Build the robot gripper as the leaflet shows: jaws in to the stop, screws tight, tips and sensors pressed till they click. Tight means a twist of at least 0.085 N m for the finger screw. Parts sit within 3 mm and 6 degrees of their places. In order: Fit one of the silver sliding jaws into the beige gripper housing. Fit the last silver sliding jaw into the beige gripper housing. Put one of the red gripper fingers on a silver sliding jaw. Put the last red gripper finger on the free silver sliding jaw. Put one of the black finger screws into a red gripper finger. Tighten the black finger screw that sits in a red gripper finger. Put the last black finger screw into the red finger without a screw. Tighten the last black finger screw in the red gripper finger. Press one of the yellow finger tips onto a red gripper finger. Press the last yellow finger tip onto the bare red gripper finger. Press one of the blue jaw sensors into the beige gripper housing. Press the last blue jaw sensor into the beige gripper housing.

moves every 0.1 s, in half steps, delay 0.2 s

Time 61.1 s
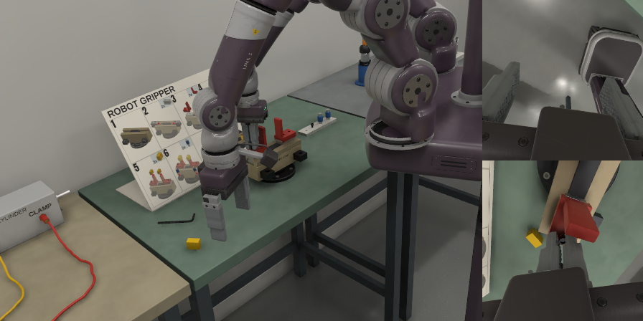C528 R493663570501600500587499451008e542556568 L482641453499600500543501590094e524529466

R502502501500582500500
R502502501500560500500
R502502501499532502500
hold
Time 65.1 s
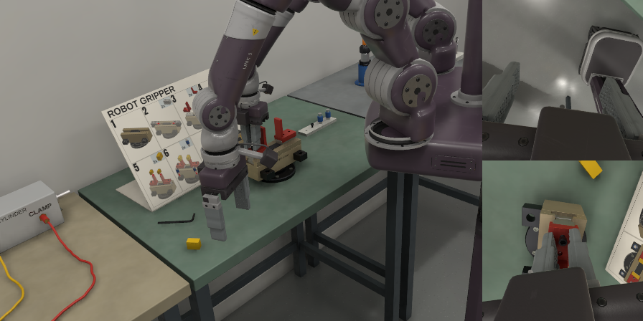C528 R493663570500600500404500529017e542556568 L482641453499600500543501590094e524529466

R504498502500382500500
R502498501502384501500
R502498501502402501500
R503498499500426500483
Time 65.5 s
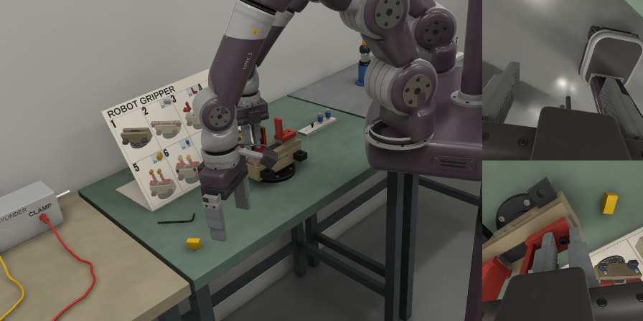C528 R493663570500600500416500446017e542556568 L482641453499600500543501590094e524529466

R502498501500458500500
R502500501500484500500
hold
R504500502499502502500
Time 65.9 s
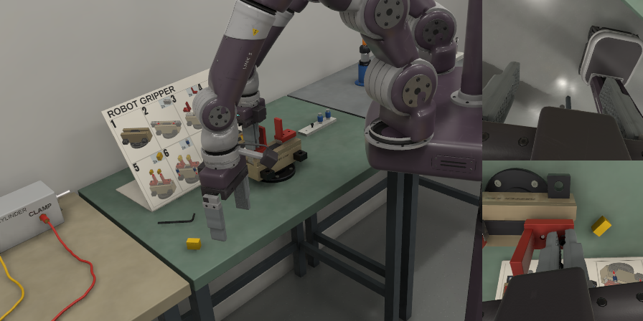C528 R493663570500600500440500420008e542556568 L482641453499600500543501590094e524529466

R504500502499520502500
R504500502500542500500
R504500502500570500500
R504500502500594500500
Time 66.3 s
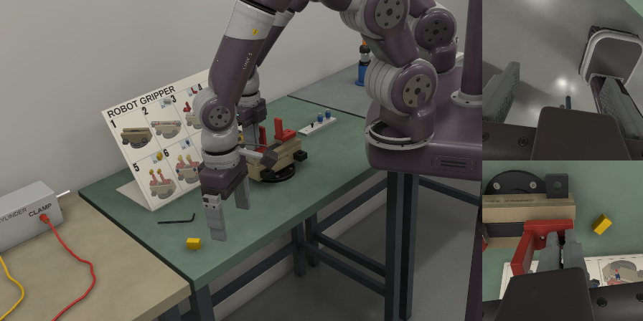C528 R493663570500600500429500430008e542556568 L482641453499600500543501590094e524529466

R504500502498606499500
R504500502498610499500
R504500502500610500500
R504500502500608500500
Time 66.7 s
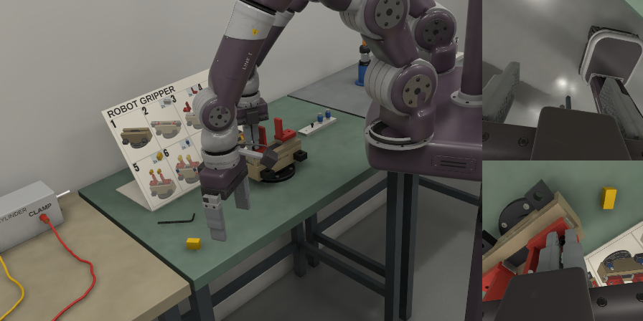C528 R493663570500600500400500496008e542556568 L482641453499600500543501590094e524529466

R504500502498608499500
R504500502498610499500
R504500502500610500500
R504500502500608500500
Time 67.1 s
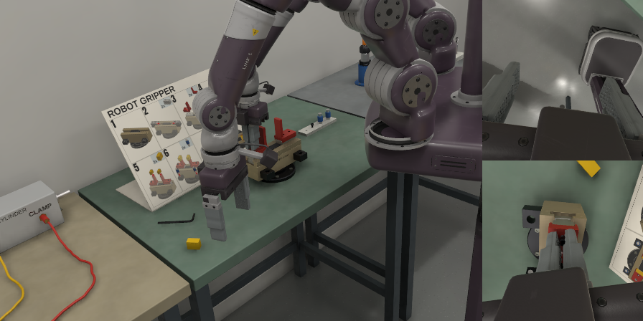C528 R493663570500600500429500570008e542556568 L482641453499600500543501590094e524529466

R504500502499608502500
R504500502499608502500
R504500502498610499500
R504500500498608499500
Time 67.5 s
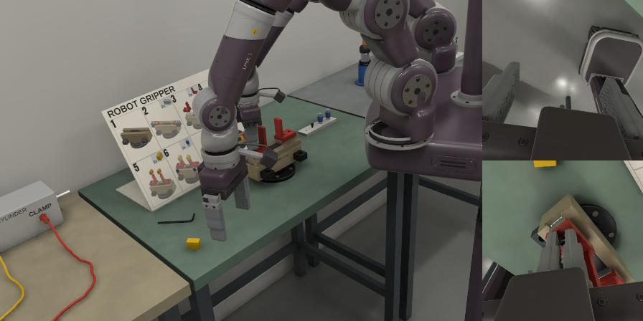C528 R493663570500600501491499600008e542556568 L482641453499600500543501590094e524529466

R504500500499608502500
R504500500499608502500
R504500502498610499500
R502500501498610499500
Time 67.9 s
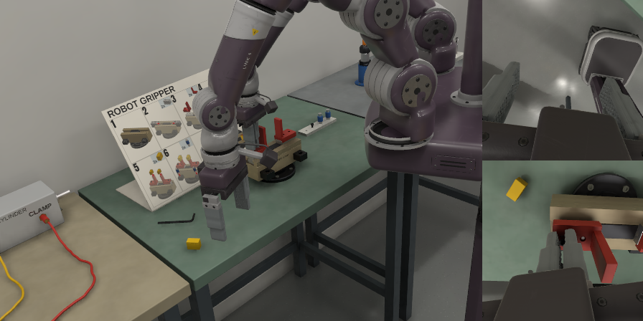C528 R493663570500600501573500568008e542556568 L482641453499600500543501590094e524529466

R502500501499608502500
R502500501499608502500
R502500501499610502500
R502500501500610500500
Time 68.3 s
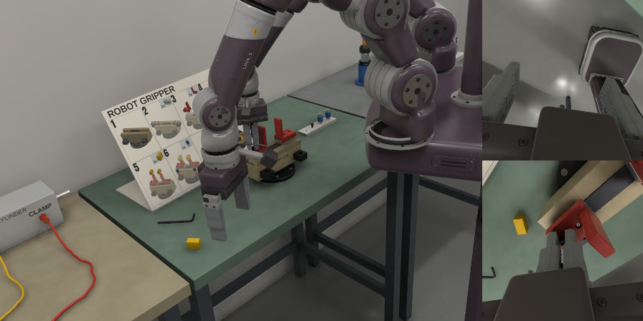C528 R493663570501600500600499494008e542556568 L482641453499600500543501590094e524529466

R502500501499610502500
R502500501499608502500
R502500501499592502500
R502500501500568500500
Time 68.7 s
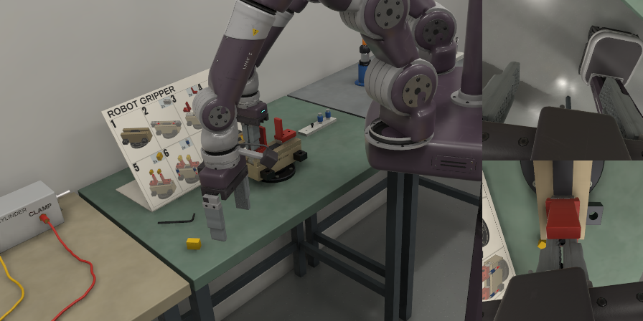C528 R493663570500600500564500423008e542556568 L482641453499600500543501590094e524529466

R502500501500538500500
R502500501499514502500
hold
hold
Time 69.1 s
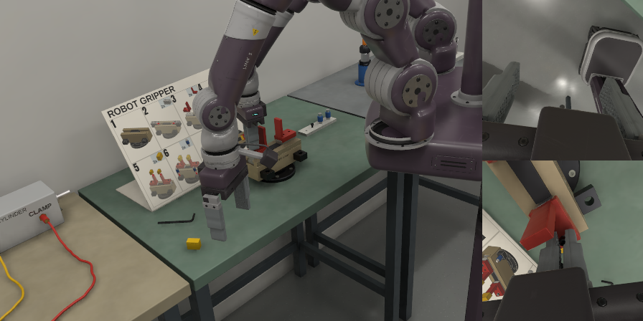C528 R493663570500600500536500407008e542556568 L482641453499600500543501590094e524529466

R502500501500500500515
R502500501500500500509
hold
hold
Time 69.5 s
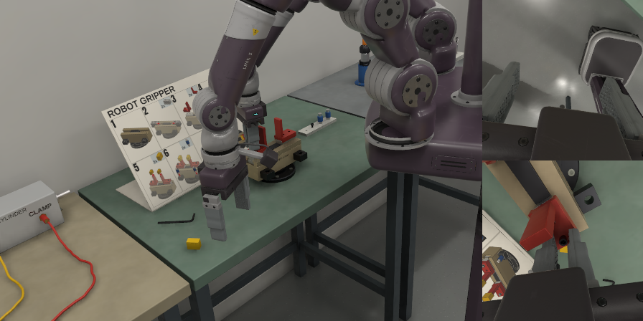C528 R493664570500600500535500406021e542556568 L482641453499600500543501590094e524529466

R502498501500490500500
R502498501500468500500
R502500501500440500500
R504500502500410500500
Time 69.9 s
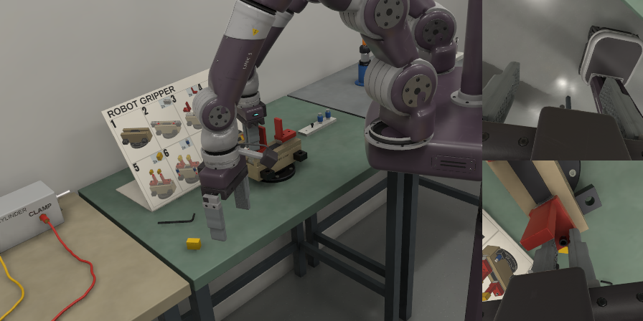C528 R493664570500600500545500411017e542556568 L482641453499600500543501590094e524529466

R504498502500390500500
R502498501500382500500
R503498499500384500500
R504498500500384500500
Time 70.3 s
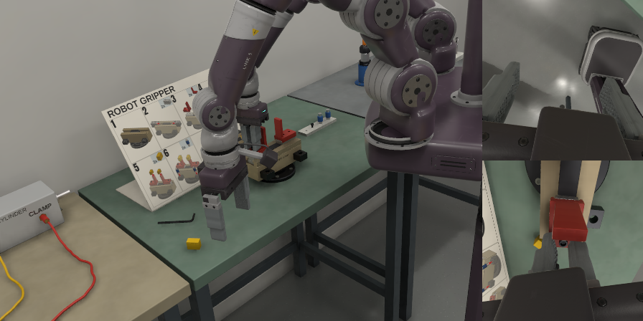C528 R493664570501600500594499466017e542556568 L482641453499600500543501590094e524529466

R504498502500382500500
R502498501500382500500
R502498501500382500500
R502498501500382500500
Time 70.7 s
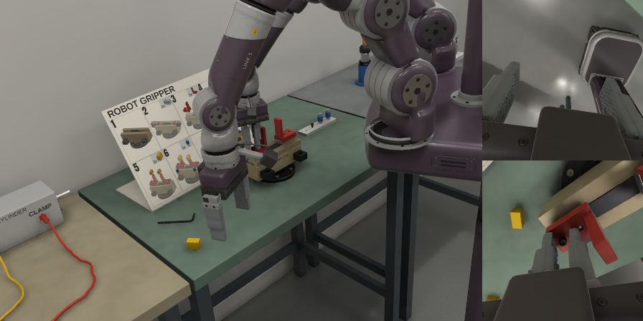C528 R493664570501600500587499550017e542556568 L482641453499600500543501590094e524529466

R504498502500384500500
R504498502502382501500
R504498502502382501500
R502500501500384500500
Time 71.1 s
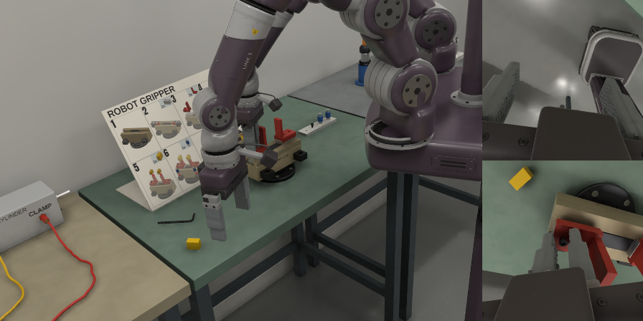C528 R493664570500600500517500598017e542556568 L482641453499600500543501590094e524529466

R502500501500382500500
R504498502502382501500
R504498502502382501500
R502498501503384499500
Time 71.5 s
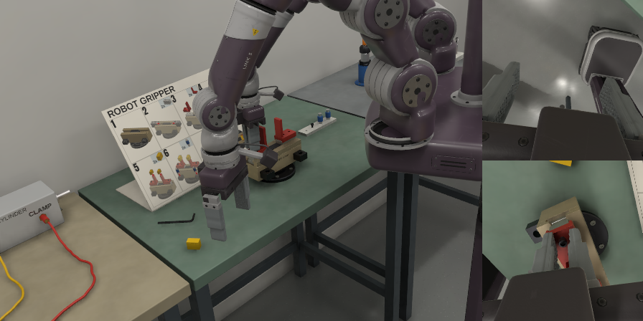C528 R493664570500600500436500577017e542556568 L482641453499600500543501590094e524529466

R502498501500384500500
R502498501500384500500
R504498502502382501500
R504498500502382501500
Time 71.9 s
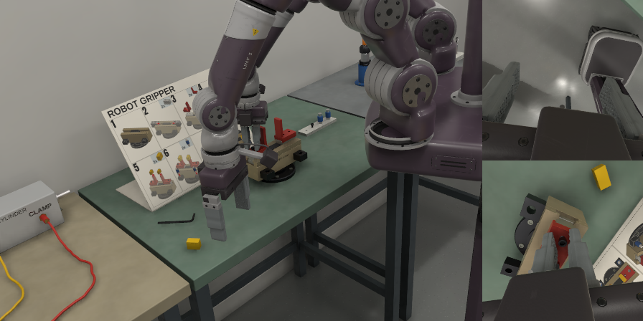C528 R493664570500600500401500512017e542556568 L482641453499600500543501590094e524529466

R503498499500392500500
R502498501500414500500
R501498503500442500483
R504498502500472500500
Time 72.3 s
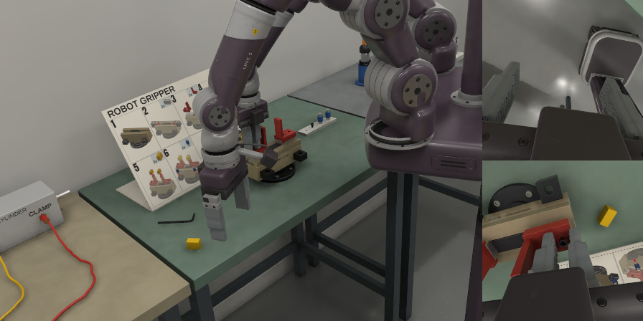C528 R493664570500600500428500430017e542556568 L482641453499600500543501590094e524529466

hold
hold
R504498502500510500500
R504498502500532500500
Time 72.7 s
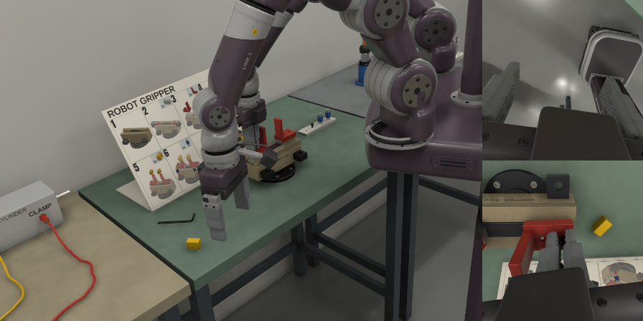C528 R493664570500600500438500422009e542556568 L482641453499600500543501590094e524529466

R504498502500560500500
R502498501500590500500
R502498501500610500500
R502498501499616502500
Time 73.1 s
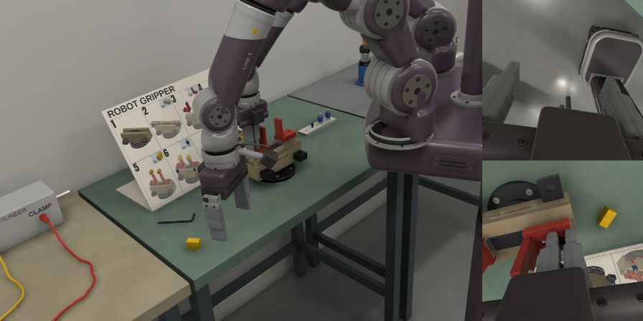C528 R493664570500600500411500454009e542556568 L482641453499600500543501590094e524529466

R502498501499616502500
R502498501498616499500
R503498499498616499500
R502498501499618502500
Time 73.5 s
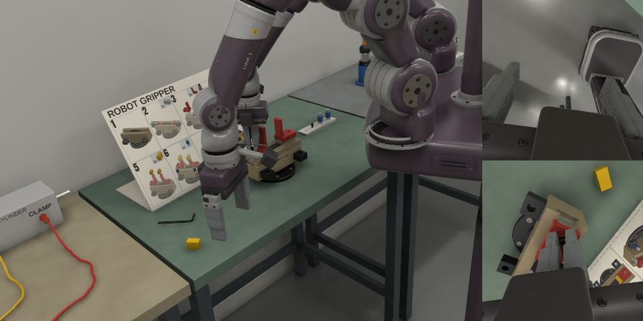C528 R493664570500600500404500528009e542556568 L482641453499600500543501590094e524529466

R504498502499618502500
R504498502500618500500
R504500502498618499500
R502500501499616502500
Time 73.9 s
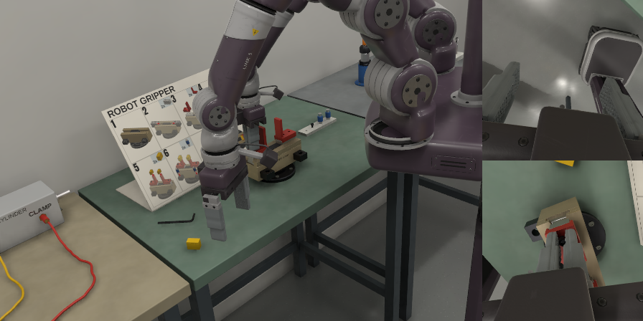C528 R493664570500600501470499595009e542556568 L482641453499600500543501590094e524529466

R502500501499618502500
R502500501497618501500
R502500501497618501500
R502500501500616500500
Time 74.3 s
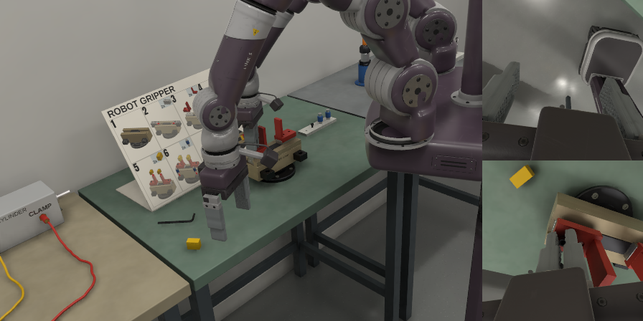C528 R493664570500600500554499584009e542556568 L482641453499600500543501590094e524529466

R502500501500616500500
R504500502499616502500
R504500502499618502500
R504500502499618502500
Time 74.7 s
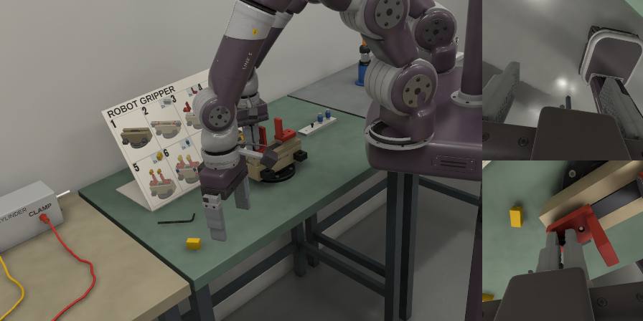C528 R493664570501600500599499514009e541556568 L482641453499600500543501590094e524529466

R504500502499616502500
R504500502498618499500
R504500502498608499500
R504500502500586500500
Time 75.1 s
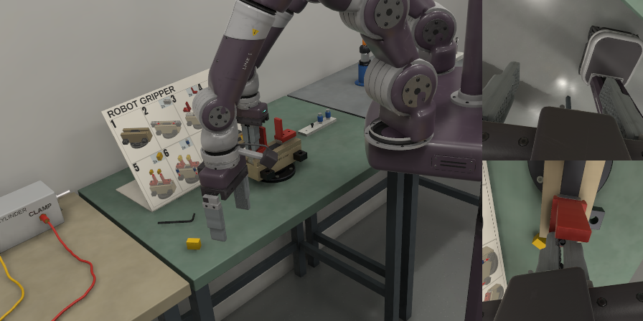C528 R493664570500600499574499432009e542556568 L482641453499600500543501590094e524529466

R504500502500556500500
R504500502500526500500
R504498502500508500500
hold
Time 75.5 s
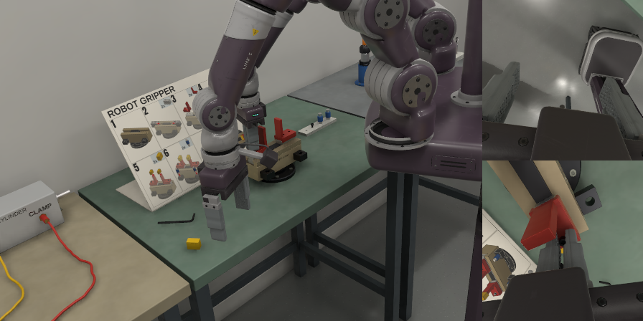C528 R493664570500600499538499407009e542556568 L482641453499600500543501590094e524529466

hold
R504500502500500500514
R504500502500500500509
R502498501
